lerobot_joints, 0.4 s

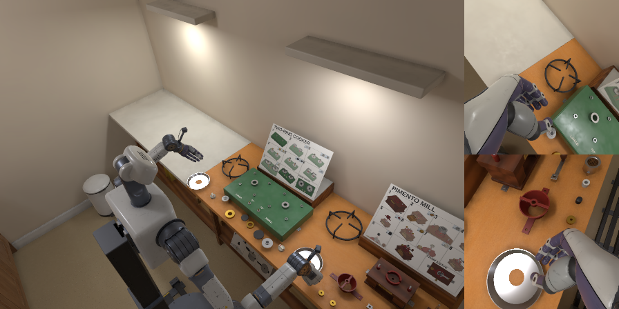R joints 1 38 9 94 33 -74 97, 525 -467 954, 45 50 -74, 11 -85 -51, 22, tips 15 27 125, 21 64 126, 4 65 126, -12 65 122, -28 68 109. L joints 8 52 6 122 50 -86 109, 519 347 1155, 43 -64 -64, -41 -77 49, 21, tips 15 -28 124, 21 -63 125, 4 -65 125, -12 -65 122, -28 -68 109. Torso joints 869. Base. Camera -112 -878 2323, 43 62 -66, 76 -64 -11
{"right_j1.pos": 1.5, "right_j2.pos": 38.2, "right_j3.pos": 8.6, "right_j4.pos": 94.2, "right_j5.pos": 33.3, "right_j6.pos": -74.3, "right_j7.pos": 96.5, "right_grip.pos": 23, "right_thumb_x.pos": 15.0, "right_thumb_y.pos": 27.4, "right_thumb_z.pos": 124.6, "right_index_x.pos": 20.9, "right_index_y.pos": 64.3, "right_index_z.pos": 125.7, "right_middle_x.pos": 4.1, "right_middle_y.pos": 64.5, "right_middle_z.pos": 125.5, "right_ring_x.pos": -12.4, "right_ring_y.pos": 65.1, "right_ring_z.pos": 121.8, "right_little_x.pos": -27.8, "right_little_y.pos": 67.5, "right_little_z.pos": 109.3, "left_j1.pos": 8.3, "left_j2.pos": 52.0, "left_j3.pos": 5.8, "left_j4.pos": 122.0, "left_j5.pos": 50.3, "left_j6.pos": -86.4, "left_j7.pos": 108.5, "left_grip.pos": 22, "left_thumb_x.pos": 15.1, "left_thumb_y.pos": -28.0, "left_thumb_z.pos": 123.7, "left_index_x.pos": 21.0, "left_index_y.pos": -63.4, "left_index_z.pos": 124.7, "left_middle_x.pos": 4.1, "left_middle_y.pos": -65.3, "left_middle_z.pos": 125.0, "left_ring_x.pos": -12.5, "left_ring_y.pos": -65.5, "left_ring_z.pos": 121.7, "left_little_x.pos": -27.8, "left_little_y.pos": -67.5, "left_little_z.pos": 109.1, "t1.pos": 868.6, "forward.pos": 0.0, "left.pos": 0.0, "turn_left.pos": 0.0}

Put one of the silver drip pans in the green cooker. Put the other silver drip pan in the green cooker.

{"right_j1.pos": 11.0, "right_j2.pos": 39.4, "right_j3.pos": 2.7, "right_j4.pos": 85.3, "right_j5.pos": 33.1, "right_j6.pos": -81.3, "right_j7.pos": 94.8, "right_grip.pos": 21, "right_thumb_x.pos": 15.0, "right_thumb_y.pos": 29.2, "right_thumb_z.pos": 124.4, "right_index_x.pos": 20.9, "right_index_y.pos": 64.7, "right_index_z.pos": 125.5, "right_middle_x.pos": 4.1, "right_middle_y.pos": 64.5, "right_middle_z.pos": 124.9, "right_ring_x.pos": -12.5, "right_ring_y.pos": 64.6, "right_ring_z.pos": 121.8, "right_little_x.pos": -27.9, "right_little_y.pos": 67.1, "right_little_z.pos": 109.2, "left_j1.pos": 7.3, "left_j2.pos": 54.4, "left_j3.pos": 3.1, "left_j4.pos": 107.4, "left_j5.pos": 51.5, "left_j6.pos": -86.3, "left_j7.pos": 100.4, "left_grip.pos": 19, "left_thumb_x.pos": 15.3, "left_thumb_y.pos": -29.3, "left_thumb_z.pos": 124.0, "left_index_x.pos": 21.0, "left_index_y.pos": -64.6, "left_index_z.pos": 125.1, "left_middle_x.pos": 4.1, "left_middle_y.pos": -64.3, "left_middle_z.pos": 125.7, "left_ring_x.pos": -12.5, "left_ring_y.pos": -65.2, "left_ring_z.pos": 121.7, "left_little_x.pos": -27.7, "left_little_y.pos": -67.0, "left_little_z.pos": 109.1, "t1.pos": 868.6, "forward.pos": 0.0, "left.pos": 0.1, "turn_left.pos": 0.0}
